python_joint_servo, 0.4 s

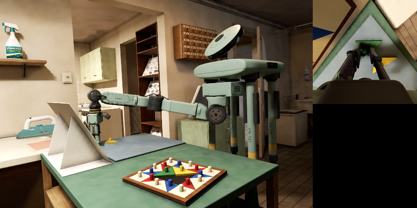R joints 54 101 -87 42 -85 100 -147, 800 -372 40, 0 0 -100, -70 -72 0, 24. Torso joints 580. Base. Camera 1194 773 294, -58 -81 -6, -81 58 -5
arm.servo_j([0.951, 1.765, -1.519, 0.739, -1.480, 1.746, -2.569])
arm.gripper.move(0.024)
torso.move(0.580)
base.move(0.000, 0.000, 0.000)

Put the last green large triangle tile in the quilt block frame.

arm.servo_j([0.955, 1.759, -1.520, 0.748, -1.481, 1.740, -2.565])
arm.gripper.move(0.000)
